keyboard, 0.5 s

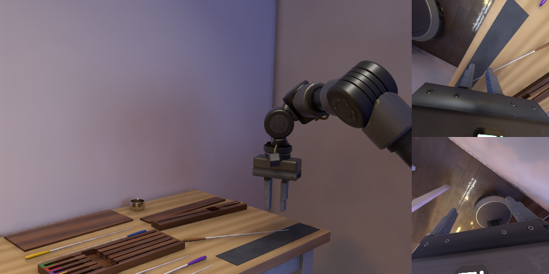R 758 430 1245, 0 100 0, 100 0 -2, 110. L 180 358 1117, 0 100 0, -89 0 45, 26. Camera 462, 0 17 99, 100 -1 0

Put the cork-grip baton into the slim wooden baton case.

L> a65 f5 w12 e19
